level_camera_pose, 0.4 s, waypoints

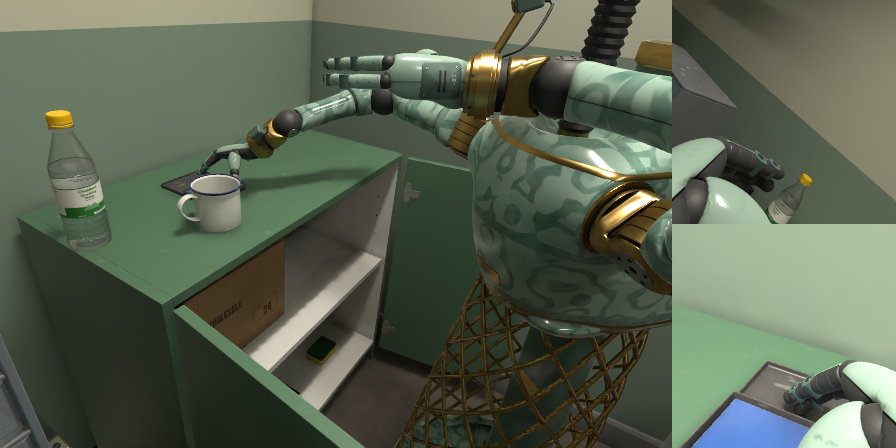R -230 380 807, -35 81 -47, -84 -5 54, 81, tips 13 -10 103, 18 89 104, 4 90 105. L 42 78 503, -54 11 84, 84 -1 54, 81, tips 13 10 103, 18 -89 104, 3 -89 105. Camera 749, 3 49 87, 100 -6 0
R443595452465581453416495554081t500500500i500500500m500500500 L510519376446511584584499554081t500500500i500500500m500500500

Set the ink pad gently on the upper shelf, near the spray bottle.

R443595452465581453416495554053t500513501i500485501m500488500
